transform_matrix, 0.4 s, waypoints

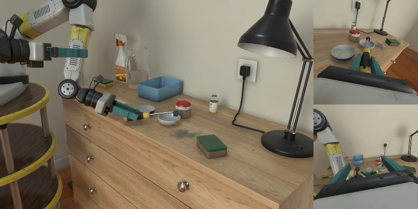R 485 -164 292, 66 74 -16, 75 -65 9, 110. L 657 -34 37, 93 -1 -36, -1 -100 0, 32. Camera 795 -1042 445, -5 94 -34, 100 5 0
right matrix: 0.036 0.754 0.656 0.485 0.179 -0.651 0.738 -0.164 0.983 0.091 -0.158 0.292; gripper: 0.110
left matrix: 0.363 -0.014 0.932 0.657 -0.004 -1.000 -0.013 -0.034 0.932 0.001 -0.363 0.037; gripper: 0.032

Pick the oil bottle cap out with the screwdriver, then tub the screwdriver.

right matrix: 0.034 0.754 0.657 0.485 0.180 -0.651 0.738 -0.164 0.983 0.093 -0.158 0.292
left matrix: 0.354 -0.015 0.935 0.656 -0.005 -1.000 -0.014 -0.034 0.935 0.000 -0.354 0.043; gripper: 0.023
